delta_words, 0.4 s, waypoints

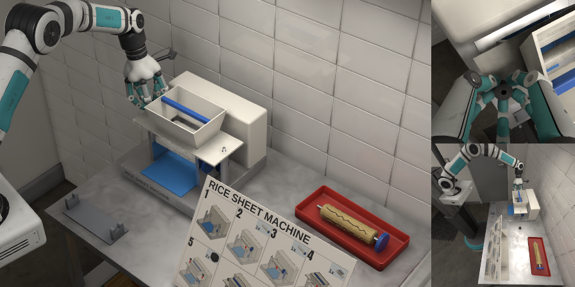R -217 1237 1650, 18 97 -16, -50 -5 -86, 26, tips 0 -21 147, 20 -7 146, 13 17 146, -13 17 147, -20 -7 146. Base. Camera 1438, -2 65 76, 100 3 0

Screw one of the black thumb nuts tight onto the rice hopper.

R down 11 close 15t500506497i494502497m497495497r504494497l507503497 B500500500
